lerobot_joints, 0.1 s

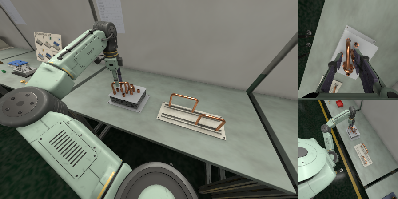R joints -74 108 75 83 -106 -107 62, 692 273 161, -1 1 -100, 97 26 0, 34. Torso joints 618. Base. Camera 237 13 491, 71 11 -70, 16 -99 0
{"j1.pos": -74.1, "j2.pos": 108.1, "j3.pos": 75.3, "j4.pos": 82.7, "j5.pos": -106.3, "j6.pos": -106.7, "j7.pos": 61.6, "grip.pos": 28, "t1.pos": 617.8, "forward.pos": 0.0, "left.pos": 0.0, "turn_left.pos": 0.0}

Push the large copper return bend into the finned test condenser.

{"j1.pos": -74.0, "j2.pos": 108.2, "j3.pos": 75.2, "j4.pos": 82.5, "j5.pos": -106.4, "j6.pos": -106.9, "j7.pos": 61.7, "grip.pos": 28, "t1.pos": 617.9, "forward.pos": -0.1, "left.pos": -0.1, "turn_left.pos": 0.0}
